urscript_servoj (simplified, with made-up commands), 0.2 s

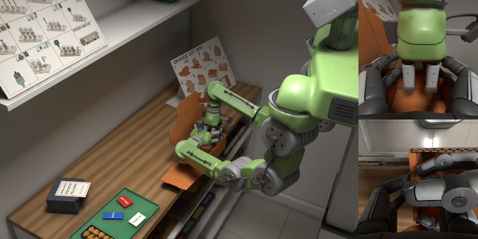R joints 6 -16 63 57 48 -131 -49, 483 -239 899, 0 0 -100, -1 100 0, 3, tips 19 -11 143, 18 9 142, -18 8 143, -18 -11 143. L joints -24 5 36 37 107 -77 13, 487 -231 958, -1 -99 -15, -100 1 0, 72, tips 18 44 147, 18 -44 147, -18 -41 146, -18 47 146. Torso joints 776. Base. Camera -57 1054 1961, 40 -72 -57, -88 -48 0
right: servoj([0.1041, -0.2819, 1.0998, 0.9960, 0.8343, -2.2848, -0.8510])
right: rq_move(248)
right: set_thumb([0.019, -0.011, 0.143])
right: set_index([0.018, 0.009, 0.142])
right: set_middle([-0.018, 0.008, 0.143])
right: set_ring([-0.018, -0.011, 0.143])
left: servoj([-0.4173, 0.0909, 0.6367, 0.6433, 1.8690, -1.3443, 0.2278])
left: rq_move(110)
left: set_thumb([0.018, 0.044, 0.147])
left: set_index([0.018, -0.044, 0.147])
left: set_middle([-0.018, -0.041, 0.146])
left: set_ring([-0.018, 0.047, 0.146])
set_torso([0.776])
set_base([0.000, 0.000, 0.0000])

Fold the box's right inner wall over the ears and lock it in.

right: servoj([0.0956, -0.2796, 1.1113, 0.9894, 0.8422, -2.2995, -0.8367])
right: rq_move(254)
right: set_thumb([0.019, 0.009, 0.132])
right: set_index([0.018, -0.019, 0.124])
right: set_middle([-0.018, -0.020, 0.124])
right: set_ring([-0.018, 0.020, 0.123])
left: servoj([-0.4193, 0.0989, 0.6204, 0.6304, 1.8604, -1.3417, 0.2115])
left: rq_move(108)
left: set_middle([-0.018, -0.046, 0.147])
left: set_ring([-0.018, 0.043, 0.147])
set_torso([0.775])
set_base([0.000, 0.000, 0.0003])
